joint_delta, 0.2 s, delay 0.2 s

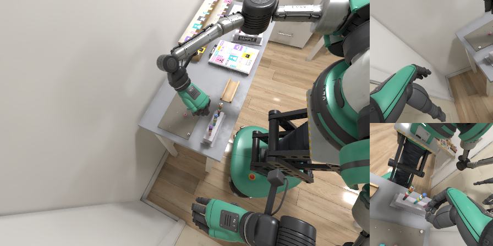R joints 93 8 -89 58 123 -98 -103, 468 30 973, 0 1 -100, -90 44 0, 2, tips 15 37 124, 24 54 125, 6 56 125, -10 43 56, -22 42 50. L joints -4 42 35 143 54 -102 16, 356 347 1017, 0 0 -100, -100 0 0, 96, tips 15 12 123, 21 -106 124, 4 -106 125, -13 -107 122, -28 -104 102. Torso joints 268. Base. Camera 405 320 1537, 17 -36 -92, -97 -22 -10

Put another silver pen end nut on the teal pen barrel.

R524492491570505437424498t500509497i499496498m500494497r500499500l501499501 L501500501500501499500500 B500500500
